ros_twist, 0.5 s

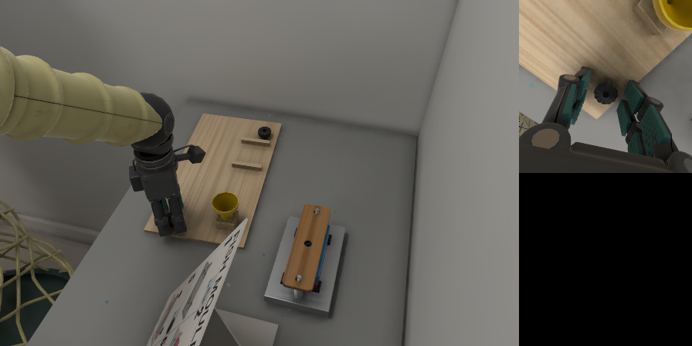R 624 -113 34, 1 0 -100, 15 -99 0, 47. Camera 772 -684 711, 3 70 -71, 100 -7 -2

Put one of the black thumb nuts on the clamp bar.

twist: {linear: {x: 0.000, y: 0.001, z: -0.001}, angular: {x: 0.00, y: 0.00, z: 0.00}}
gripper: {position: 0.016}
